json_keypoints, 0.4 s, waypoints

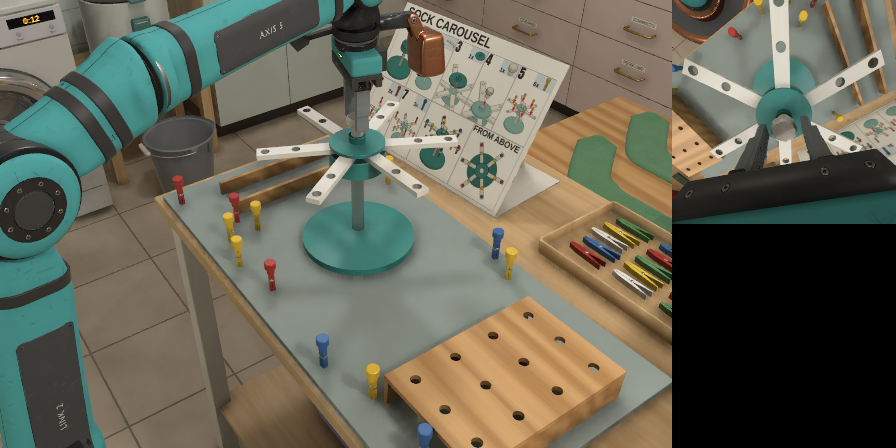R 586 327 262, 0 0 -100, 0 100 0, 44. Camera 297 -625 807, 20 77 -61, 96 -27 -3
{"arm": {"points": [585.7, 326.8, 382.3, 585.6, 294.4, 262.4, 585.4, 358.6, 262.3]}}

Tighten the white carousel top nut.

{"arm": {"points": [585.6, 325.7, 382.2, 608.6, 303.1, 262.3, 563.4, 348.7, 262.2]}}
